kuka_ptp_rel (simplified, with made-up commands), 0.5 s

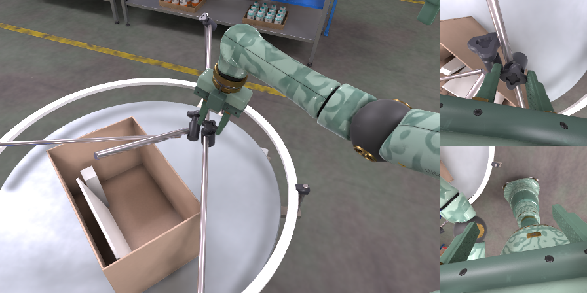R joints 110 6 -83 92 -111 121 -133, 349 37 588, 0 0 -100, 0 -100 0, 110. L joints 51 -14 38 59 100 103 74, 570 328 267, 11 24 -97, -76 -61 -23, 37. Torso joints 654. Camera 73 556 789, 60 -31 -74, -42 -91 3

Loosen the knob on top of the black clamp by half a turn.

R: PTP_REL {A1 -0.02, A2 0.18, A3 0.01, A4 0.15, A5 0.01, A6 -0.01, A7 0.01}
L: PTP_REL {A1 0.83, A2 -0.68, A3 1.82, A4 -0.35, A5 -1.56, A6 -0.59, A7 26.88}
L: GRIP(27.0)
